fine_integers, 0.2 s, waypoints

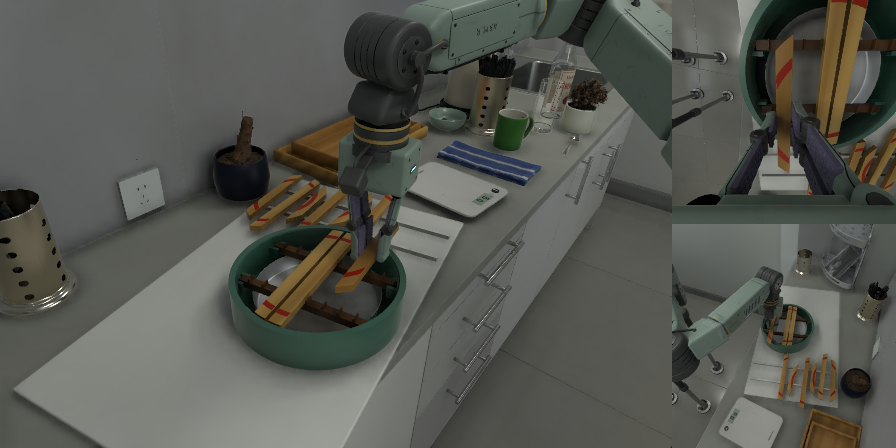R 597 45 104, 0 0 -100, 100 2 0, 17. Base. Camera 402 524 467, 39 -74 -54, -88 -48 2
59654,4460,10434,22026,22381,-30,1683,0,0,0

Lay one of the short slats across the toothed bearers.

58964,7892,10434,21919,22491,23,925,48,8,-1
